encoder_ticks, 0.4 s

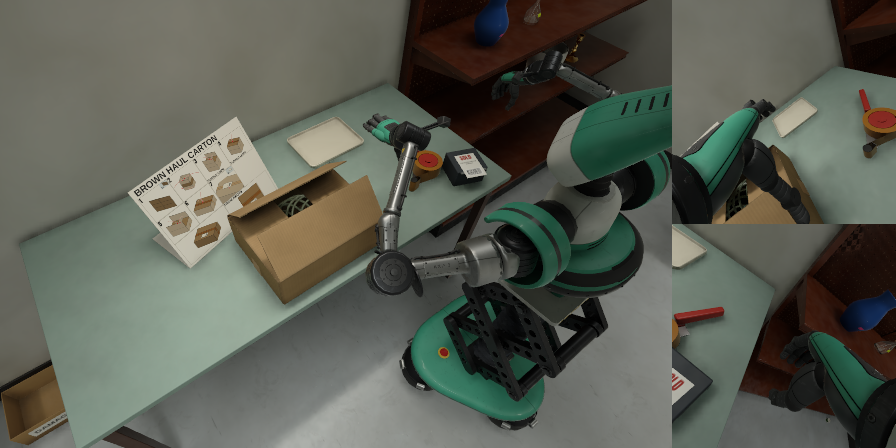R joints 72 75 -48 114 65 -81 44, 520 -337 239, 1 1 -100, 99 -17 1, 51, tips 15 14 124, 21 80 125, 4 80 125, -13 80 121, -28 83 109. L joints 85 71 -52 124 73 -72 44, 500 205 317, 18 -17 -97, -96 16 -21, 96, tips 14 36 107, 21 -130 107, 4 -130 108, -13 -131 104, -30 -124 84. Torso joints 237. Base. Camera -121 836 1104, 49 -35 -80, -57 -82 1
2866,2899,1501,3341,2784,1125,2551,51,15,14,124,21,80,125,4,80,125,-13,80,121,-28,83,109,3013,2860,1452,3454,2884,1230,2548,96,14,36,107,21,-130,107,4,-130,108,-13,-131,104,-30,-124,84,237,0,0,2048

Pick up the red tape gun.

2802,2894,1615,3366,2778,1087,2544,51,15,14,124,21,80,125,4,80,125,-13,81,121,-27,82,109,2944,2840,1577,3470,2880,1179,2544,96,14,36,107,21,-130,107,4,-130,109,-12,-131,104,-30,-125,83,216,0,0,2048
